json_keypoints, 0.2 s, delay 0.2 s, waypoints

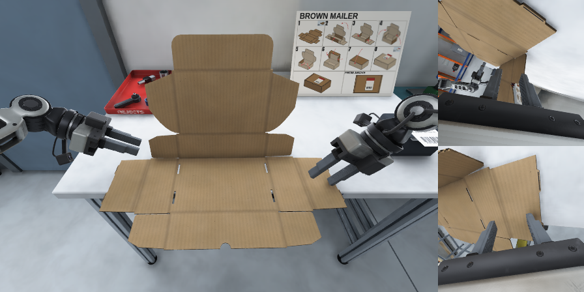R 399 -253 838, -1 48 -88, 1 -88 -48, 56. L 469 216 870, 6 -85 -52, 96 20 -21, 33. Base. Head 0 45. Camera 122 0 1221, 70 0 -71, 0 -100 0
{"right": {"points": [399.6, -309.8, 943.2, 398.4, -219.4, 855.7, 399.1, -286.0, 819.7]}, "left": {"points": [462.2, 318.2, 932.3, 495.0, 221.3, 864.1, 443.9, 210.8, 875.3]}, "base": [0.0, 0.0, 0.000], "head": [0.002, 0.789]}

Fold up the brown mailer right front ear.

{"right": {"points": [360.3, -319.6, 945.0, 359.3, -219.5, 868.9, 352.2, -281.1, 825.5]}, "left": {"points": [420.0, 262.6, 959.1, 447.3, 187.3, 865.8, 394.1, 185.7, 866.7]}, "base": [0.3, 0.3, -0.001]}
